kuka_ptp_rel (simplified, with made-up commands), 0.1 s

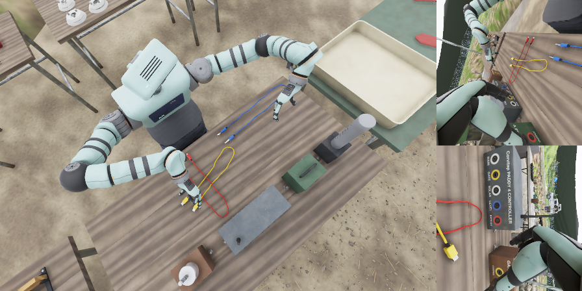R joints 140 62 -107 119 94 -92 83, 571 -158 155, 20 -54 -82, 93 36 0, 58, tips 13 -10 104, 13 85 105, 5 36 62. L joints 85 91 -32 85 160 -108 -35, 546 350 253, 34 0 -94, 0 100 0, 81, tips 13 10 103, 18 -89 104, 3 -90 105. Torso joints 110. Base. Camera 740 -49 944, -33 14 -93, 61 79 -10

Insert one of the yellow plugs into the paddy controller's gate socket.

R: PTP_REL {A1 -2.21, A2 -1.42, A3 -0.68, A4 0.18, A5 -2.76, A6 0.37, A7 2.34}
R: GRIP(35.6)
R: SET_thumb({thumb_x 0.1, thumb_y 4.0, thumb_z -4.7})
R: SET_index({index_x 0.0, index_y -3.4, index_z -3.3})
